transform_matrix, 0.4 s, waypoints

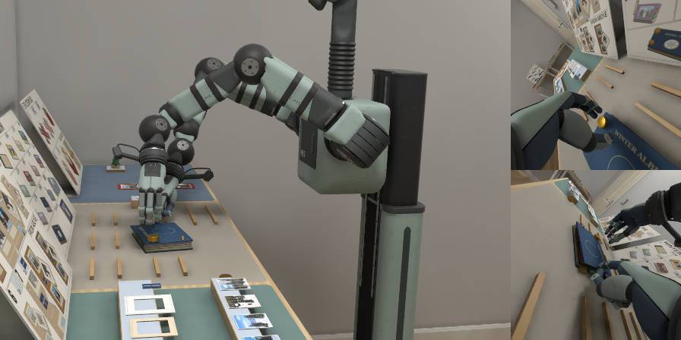R 498 28 10, 11 19 -97, 49 84 22, 0, tips 28 66 79, 25 96 100, 5 34 54, -8 31 49. L 549 196 68, 1 -1 -100, -10 -99 1, 37, tips 12 -15 104, 20 -64 105, 6 -64 105, -9 -34 55. Base. Camera 655 1667 469, -22 -96 -19, -97 22 3
right matrix: -0.864 0.490 0.114 0.498 0.503 0.842 0.192 0.028 -0.002 0.224 -0.975 0.010; gripper: 0.000; thumb: 0.028 0.066 0.079; index: 0.025 0.096 0.100; middle: 0.005 0.034 0.054; ring: -0.008 0.031 0.049
left matrix: 0.995 -0.100 0.008 0.549 -0.100 -0.995 -0.007 0.196 0.009 0.007 -1.000 0.068; gripper: 0.037; thumb: 0.012 -0.015 0.104; index: 0.020 -0.064 0.105; middle: 0.006 -0.064 0.105; ring: -0.009 -0.034 0.055
base: 0.000 0.000 0.000

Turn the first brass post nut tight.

right matrix: -0.864 0.492 0.107 0.498 0.504 0.846 0.175 0.028 -0.004 0.206 -0.979 0.005; thumb: 0.027 0.067 0.080; index: 0.024 0.093 0.101
left matrix: 0.995 -0.100 0.008 0.549 -0.100 -0.995 -0.008 0.196 0.009 0.007 -1.000 0.068; thumb: 0.013 -0.015 0.104; index: 0.020 -0.063 0.105
